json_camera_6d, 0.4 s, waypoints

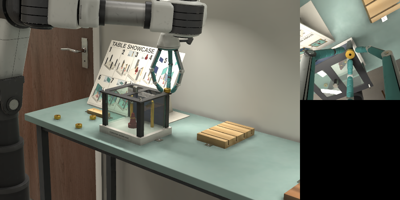R 62 -41 1786, -2 96 28, -18 28 -94, 32, tips 0 -22 199, 19 11 200, -19 11 199. Base. Camera 637, 1 -96 -28
{"arm": {"position": [0.062, -0.041, 1.786], "rotation": [0.983, 0.068, -0.170, -0.182, 0.276, -0.944], "gripper": 0.032, "thumb": [0.000, -0.022, 0.199], "index": [0.019, 0.011, 0.200], "middle": [-0.019, 0.011, 0.199]}, "base": [0.000, 0.000, 0.000]}

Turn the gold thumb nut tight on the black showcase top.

{"arm": {"position": [0.063, -0.041, 1.786], "rotation": [0.680, -0.199, 0.706, 0.733, 0.205, -0.648], "gripper": 0.032, "thumb": [0.000, -0.022, 0.199], "index": [0.019, 0.011, 0.200], "middle": [-0.019, 0.011, 0.199]}, "base": [0.000, 0.000, 0.000]}
